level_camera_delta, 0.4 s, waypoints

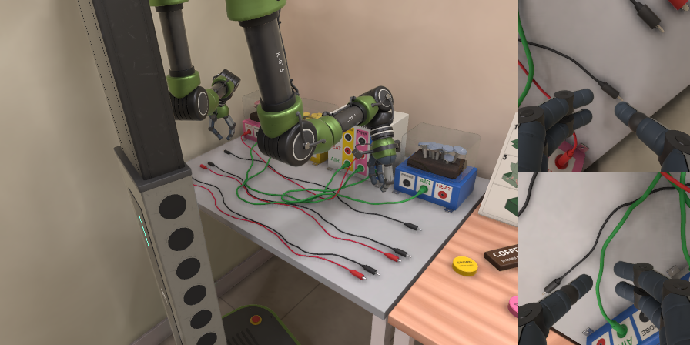R 299 592 931, 3 100 9, -16 -9 98, 21, tips 0 -20 145, 12 18 147, -12 19 147. L -202 612 1421, 9 100 3, -97 8 21, 21, tips 0 20 145, 12 -19 147, -12 -19 147. Base. Camera 701, -5 49 87, 100 10 0

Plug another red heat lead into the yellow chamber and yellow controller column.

R485515380502558495501t500499500i500500500m500500500 L451503437498442503501t500500500i500500500m500500500 B500500500
